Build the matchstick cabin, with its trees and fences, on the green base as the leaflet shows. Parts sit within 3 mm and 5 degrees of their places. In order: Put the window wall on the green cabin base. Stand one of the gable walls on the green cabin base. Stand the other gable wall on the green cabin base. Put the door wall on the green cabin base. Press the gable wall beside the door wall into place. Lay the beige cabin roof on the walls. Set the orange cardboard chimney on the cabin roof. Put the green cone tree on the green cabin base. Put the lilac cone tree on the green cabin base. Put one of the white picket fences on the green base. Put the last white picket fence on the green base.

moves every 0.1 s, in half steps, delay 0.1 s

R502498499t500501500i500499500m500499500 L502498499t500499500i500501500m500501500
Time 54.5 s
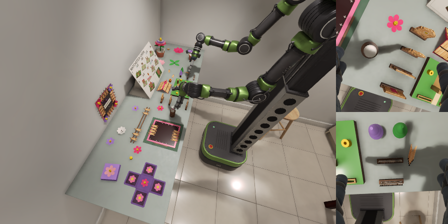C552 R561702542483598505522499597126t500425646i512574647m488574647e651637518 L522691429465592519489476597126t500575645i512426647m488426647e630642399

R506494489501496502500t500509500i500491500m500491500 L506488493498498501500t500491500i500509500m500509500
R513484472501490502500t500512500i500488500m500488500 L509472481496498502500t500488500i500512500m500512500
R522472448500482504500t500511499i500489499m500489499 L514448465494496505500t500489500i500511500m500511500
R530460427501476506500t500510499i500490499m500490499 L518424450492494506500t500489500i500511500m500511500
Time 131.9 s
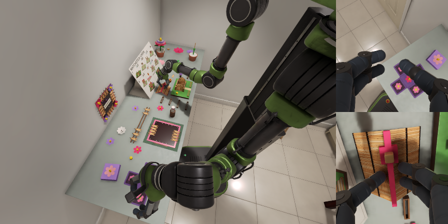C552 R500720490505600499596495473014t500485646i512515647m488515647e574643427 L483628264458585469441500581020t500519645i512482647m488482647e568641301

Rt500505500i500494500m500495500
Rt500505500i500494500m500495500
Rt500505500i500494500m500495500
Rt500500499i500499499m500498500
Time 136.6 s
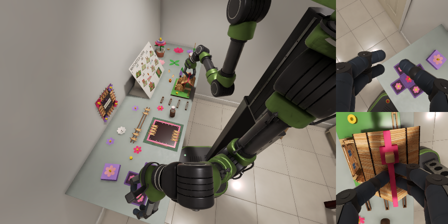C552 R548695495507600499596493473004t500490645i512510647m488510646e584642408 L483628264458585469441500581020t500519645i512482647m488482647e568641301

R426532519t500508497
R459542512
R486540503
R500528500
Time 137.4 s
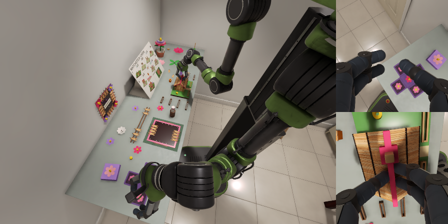C552 R538703498507600499596493473004t500489645i512510647m488510646e583643413 L484628264458585469441500581020t500519645i512482647m488482647e568641301

hold
R504502500500500502500
R504504500
R504508500
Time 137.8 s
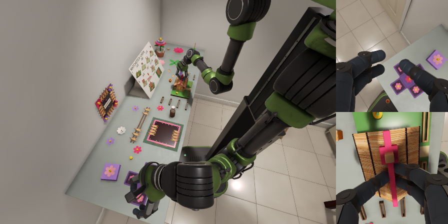C552 R538704498506600499596494473004t500489645i512510647m488510646e583642413 L483628264458585469441500581020t500519645i512482647m488482647e568641301

R502508500500500502500
R502510500
R502508500
R502508500
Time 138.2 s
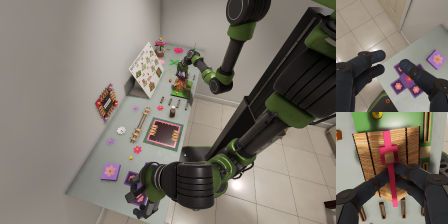C552 R538706498506600499596495473004t500489645i512510647m488510646e583642413 L483628264458585469441500581020t500519645i512482647m488482647e568641301

hold
R502504500
hold
hold
R502500500
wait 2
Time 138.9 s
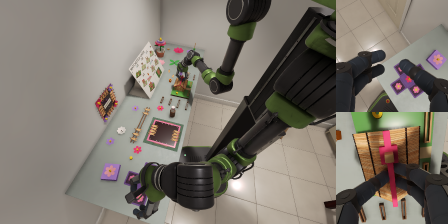C552 R538706498506600500596495473004t500489645i512510647m488510646e583643413 L483628264458585469441500581020t500519645i512482647m488482647e568641301

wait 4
R502498500t500506498i500494498m500494498
Rt500502499i500498499m500498499
Rt500499500i500501500m500501500
Rt500498500i500502500m500502500
Rt500497500i500503500m500503500
Rt500496500i500504500m500504500
Rt500493500i500508500m500507500
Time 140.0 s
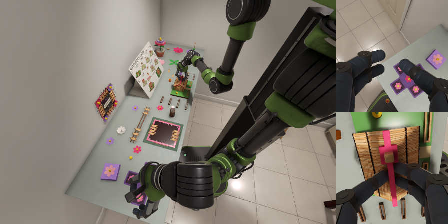C552 R538706498505600500596495473009t500486646i512512647m488513647e583642413 L483628264458585469441500581020t500519645i512482647m488482647e568641301

Ri500506500
hold
Rt500499500
R500496500
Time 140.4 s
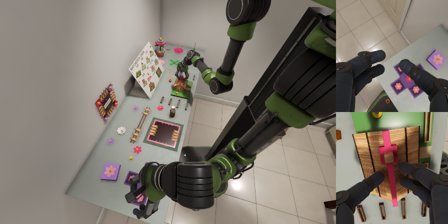C552 R538706498505600500596495473022t500480646i512519647m488519647e583642413 L483628264458585469441500581020t500519645i512482647m488482647e568641301

R502480500
R500462502500498500500t500496500i500504500m500504500
R498444504502492500500i500505500m500505500
R495438507506482499500t500496500m500504500
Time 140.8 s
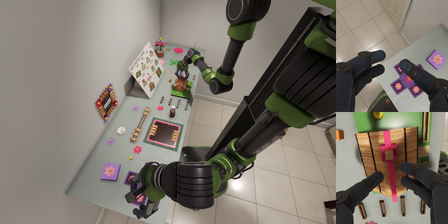C552 R538701498505600500597495474027t500477646i512521647m488522647e583642413 L483628264458585469441500581020t500519645i512482647m488482647e568641301

R489452511510472499500
R483474516512464499500
R480492518512458501500
R480498520512456501500
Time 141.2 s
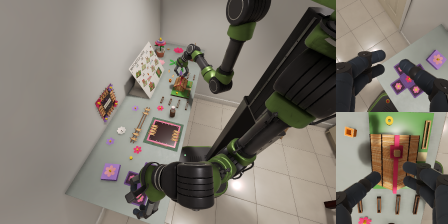C552 R535695500505600508600495493031t500475646i512524647m488523647e582643415 L483628264458585469441500581020t500519645i512482647m488482647e568641301

R482500520514456503500
R482500520514458503500
R482500520515458505500
R482498520513456505500
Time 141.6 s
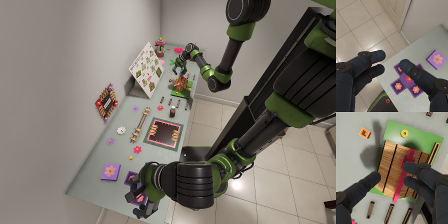C552 R532695504501599517598496518031t500475646i512524647m488523647e581643418 L483628264458585469441500581020t500519645i512482647m488482647e568641301

R482498520513456507500
R482500520513456507500
R482500520513456507500
R482500520511456507500
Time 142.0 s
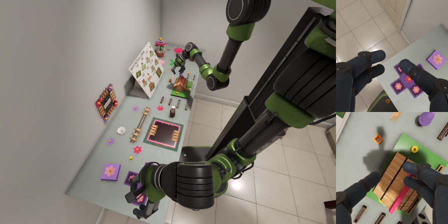C552 R528695508492597523590497543031t500475646i512524647m488523647e580643422 L483628264458585469441500581020t500519645i512482647m488482647e568641301

R482500520511456509500
R482500520511458509500
R484500520509458511500
R484502520509458511500
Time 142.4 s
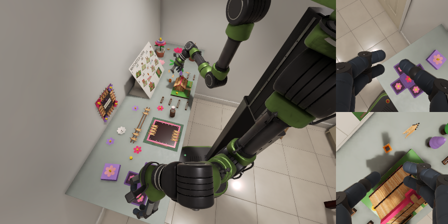C552 R524695511481595526577498564031t500475646i512524647m488523647e578643427 L483628264458585469441500581020t500519645i512482647m488482647e568641301

R484506522509456511500
R482510522509456511500
R482516522507456511500
R482522522505456514500
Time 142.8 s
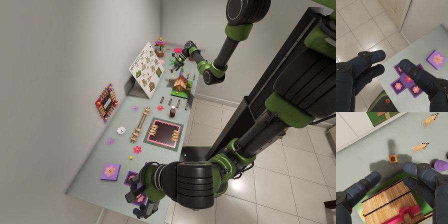C552 R521697515468592524558498582031t500475646i512524647m488524647e576642434 L483628264458585469441500581020t500519645i512482647m488482647e568641301

R482534522505456514500
R482544522505458514500
R486562518503462512500
R489576515503470510500
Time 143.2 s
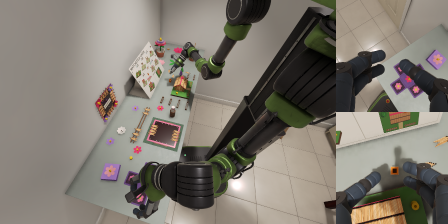C552 R517704518456588517536500593031t500475646i512524647m488524647e573640444 L483628264458585469441500581020t500519645i512482647m488482647e568641301

R493574509501480506500
R496558504
R500534500500496502500
hold
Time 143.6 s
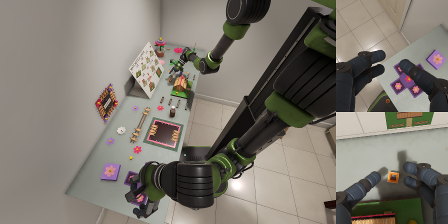C552 R516715520452587513527500596031t500475646i512524647m488524647e571637451 L483628264458585469441500581020t500519645i512482647m488482647e568641301

hold
hold
R504500498500512498500
R504504498500526498500
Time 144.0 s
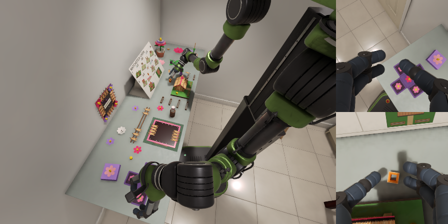C552 R516715520452587514528500596031t500475646i512524647m488524647e571638451 L484628264458585469441500581020t500519645i512482647m488482647e568641301

R504518496500536500500
R504530496502536500500
R504546496502526500500
R504554498
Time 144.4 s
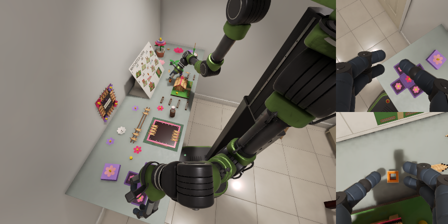C552 R516720519456587523546500589031t500475646i512524647m488524647e573639446 L484628264458585469441500581020t500519645i512482647m488482647e568641301

R502546500
R502532500
R502516500
R502508498
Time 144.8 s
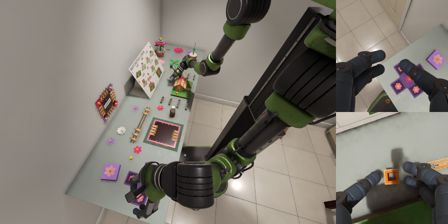C552 R517727519457587524548500588031t500475646i512524647m488524647e572639448 L483628264458585469441500581020t500519645i512482647m488482647e568641301

R502502500
hold
hold
Rt500505500i500495500m500496500
Ri500494500m500495500
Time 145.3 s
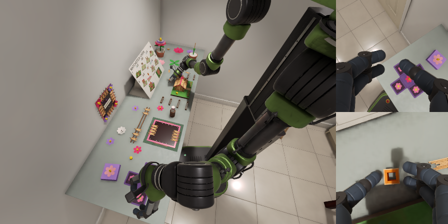C552 R517727519457587524548499588031t500475646i512524647m488523647e572638448 L483628264458585469441500581020t500519645i512482647m488482647e568641301

Rt500505500i500494500m500495500
Rt500505500i500494500m500495500
Rt500505500i500494500m500495500
Rt500505500i500494500m500495500
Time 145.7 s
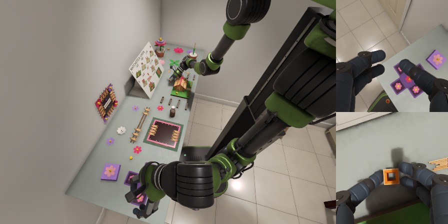C552 R517727519457587524548499588018t500482646i512516647m488517647e572638448 L483628264458585469441500581020t500519645i512482647m488482647e568641301

Rt500501500i500498499m500495500
Rt500503498i500497498m500498499
Rt500507497i500494497m500496498
Ri500495498m500497498
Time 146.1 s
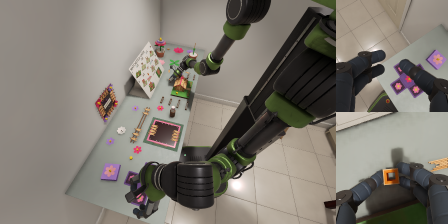C552 R517727519457587524548499588015t500483646i512514647m488515647e572638448 L483628264458585469441500581020t500519645i512482647m488482647e568641301

hold
hold
Rm500496499
R502494498
R502488498
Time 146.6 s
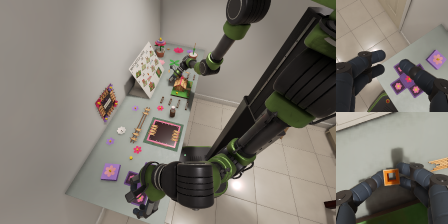C552 R517727519457587524548499588014t500484645i512514647m488515646e572638448 L483628264458585469441500581020t500519645i512482647m488482647e568641301

R502478498
R502470500
R502464500
R502464500
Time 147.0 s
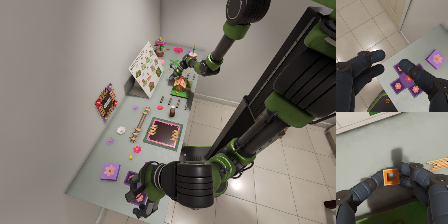C552 R517724519457587524548499588014t500484645i512514647m488515647e572639446 L483628264458585469441500581020t500519645i512482647m488482647e568641301

R502472498
hold
hold
hold
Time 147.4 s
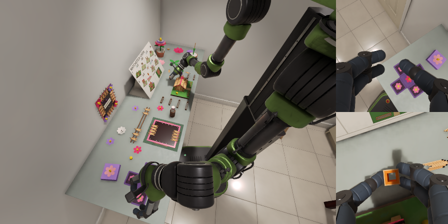C552 R517720519457587524548499588014t500484645i512514647m488515647e573640444 L483628264458585469441500581020t500519645i512482647m488482647e568641301

R502500500
hold
R502488500
R502468500500502500500
R504438498500506500500
R508412495500510500500
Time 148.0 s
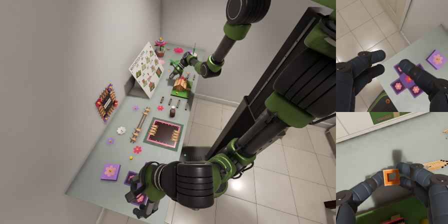C552 R517717519457587525549499587014t500484645i512514647m488515647e574640443 L483628264458585469441500581020t500519645i512482647m488482647e568641301

R513396491500520500500
R521394484500530500500
R526406481500540500500
R530428479500546500500
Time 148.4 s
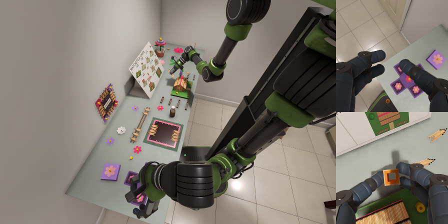C552 R519700518461587530559499581014t500484645i512514647m488515647e577642432 L483628264458585469441500581020t500519645i512482647m488482647e568641301

R530450479500548500500
R530468479500548500500
R528478481500548500500
R528488481500548500500
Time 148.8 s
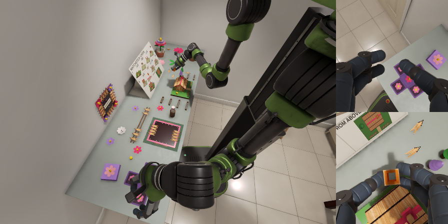C552 R524692515471587539579499561014t500484645i512514647m488515647e580643420 L484628264458585469441500581020t500519645i512482647m488482647e568641301

R528494481500548500500
R530498481500548500500
R530498481500548500500
R530498481500548500500
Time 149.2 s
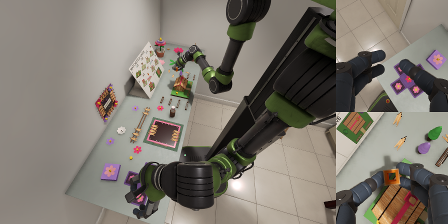C552 R529691512483588545593499536014t500484645i512514647m488515647e584642411 L483628264458585469441500581020t500519645i512482647m488482647e568641301

R528498481500548500500
R528498483500548500500
R528500483500548500500
R528500483500548500500
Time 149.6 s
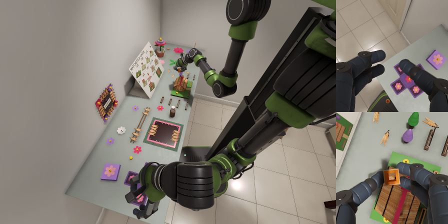C552 R534691509497588548600499509014t500484645i512514647m488515647e588641404 L483628264458585469441500581020t500519645i512482647m488482647e568641301

R528500483500546500500
R526504483500544500500
R523512488500536500500
R517522490500526500500
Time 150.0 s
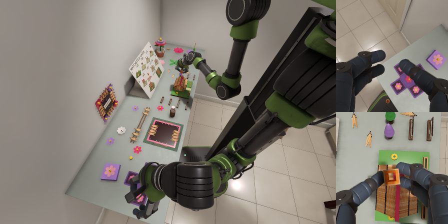C552 R538691506510588547598499482014t500484645i512514647m488515647e591640400 L483628264458585469441500581020t500519645i512482647m488482647e568641301

R512522495500516500500
R508516497
R504506500
hold
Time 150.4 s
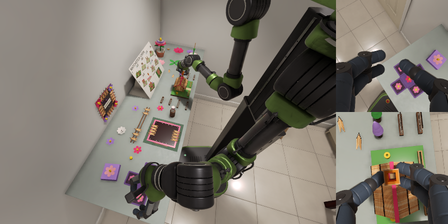C552 R540694505514588546596499472014t500484645i512514647m488515647e592640400 L483628264458585469441500581020t500519645i512482647m488482647e568641301

hold
R502500500
R502504500498500502500t500505498i500496499m500495498
R502508502
R502512502
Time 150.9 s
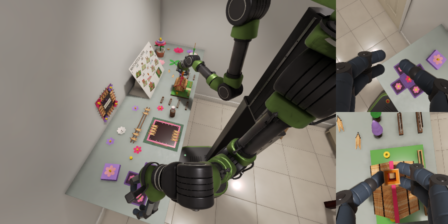C552 R540695505514588545596499472014t500484645i512515647m488515646e592640400 L483628264458585469441500581020t500519645i512482647m488482647e568641301

R502514502
R502512500
R502510500
R502508500
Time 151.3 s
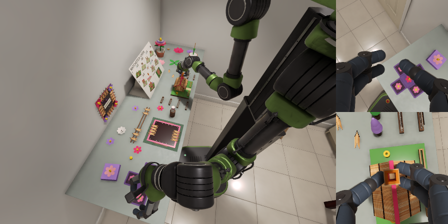C552 R540697505514588545596499472014t500484645i512515647m488515646e592640400 L483628264458585469441500581020t500519645i512482647m488482647e568641301

R502510500
R502510500
R502512500500500502500
R502512502
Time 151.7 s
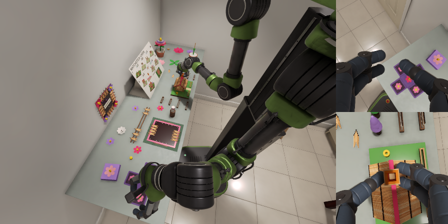C552 R540699505514588545596499472014t500484645i512515647m488515646e592640400 L483628264458585469441500581020t500519645i512482647m488482647e568641301

R502510502
R502508500
R502506500
hold
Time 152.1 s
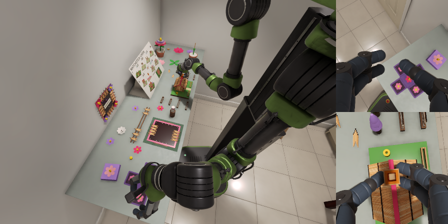C552 R540701505513588545596500472014t500484645i512515647m488515646e592640400 L483628264458585469441500581020t500519645i512482647m488482647e568641301

hold
R502502500
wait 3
Rt500504499i500496499m500497499
Rt500501500i500499500m500499500
Rt500499500i500501500m500501500
Rt500498500i500502500m500502500
Rt500497500i500504500m500503500
Rt500496500i500505500m500504500
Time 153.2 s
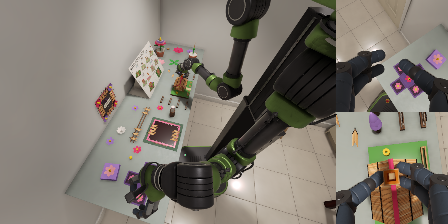C552 R540701505513588545596500472017t500482645i512516647m488517646e592640400 L483628264458585469441500581020t500519645i512482647m488482647e568641301

R502498502t500496500i500506500m500504500
Rt500497500i500504500m500503500
Rm500502500
Rt500499500
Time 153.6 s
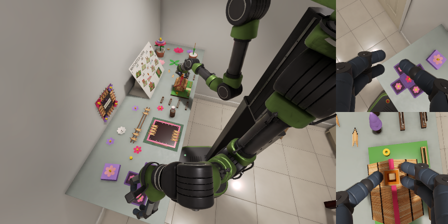C552 R540701505513588545596500472027t500478645i512522647m488521646e592640400 L483628264458585469441500581020t500519645i512482647m488482647e568641301

R502496500m500501500
R502482500
R502466504t500496500i500504499m500504500
R504456524494502503500t500493500i500507499m500507500
R509460547486506503500i500506500
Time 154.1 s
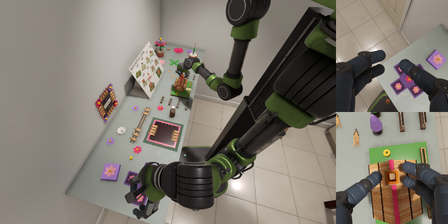C552 R540698505513588545596500473032t500475645i512524647m488523647e591640401 L483628264458585469441500581020t500519645i512482647m488482647e568641301

R512484579477510506500
R514510601471512509500m500502500
R514528617469514511500
R516536621467514513500
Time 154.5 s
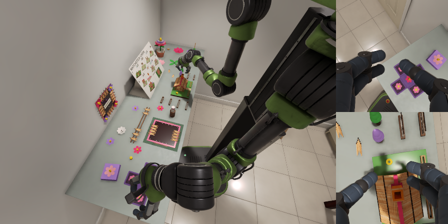C552 R542696518511594532594500467041t500470645i512529647m488529647e582643417 L483628264458585469441500581020t500519645i512482647m488482647e568641301

R516536619467516513500
R518536617467514513500
R515534609471514513500
R514530599475512513500
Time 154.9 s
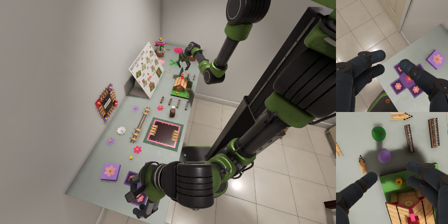C552 R544703538506599512591500459041t500470645i512529647m488529647e575640443 L483628264458585469441500581020t500519645i512482647m488482647e568641301

R512522577481510512500
R510516555485508510500
R507508529
hold
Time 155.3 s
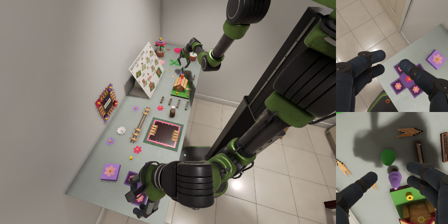C552 R545707551500600500589500454041t500470645i512529647m488529647e574635459 L483628264458585469441500581020t500519645i512482647m488482647e568641301

hold
hold
hold
hold
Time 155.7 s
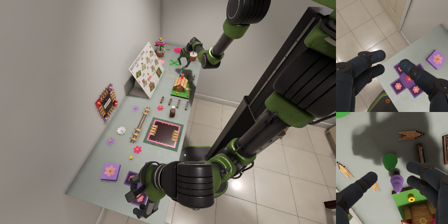C552 R546707551499600500588500453041t500470645i512529647m488529647e574634460 L483628264458585469441500581020t500519645i512482647m488482647e568641301

R496516500
R494536501
R494558501500500498500
R498568500
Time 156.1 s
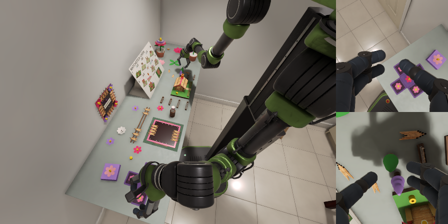C552 R545711552500600500589500453041t500470645i512529647m488529647e574634461 L483628264458585469441500581020t500519645i512482647m488482647e568641301

R500560498
R502540498
R502522498
hold
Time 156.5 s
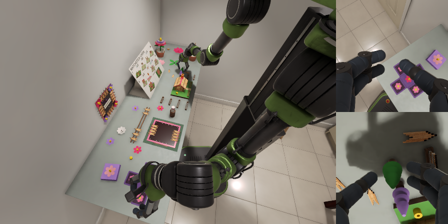C552 R544720552501600499588499453041t500470645i512529647m488529647e573632465 L483628264458585469441500581020t500519645i512482647m488482647e568641301

R502504500
hold
hold
R502498498t500504500i500495500m500496500
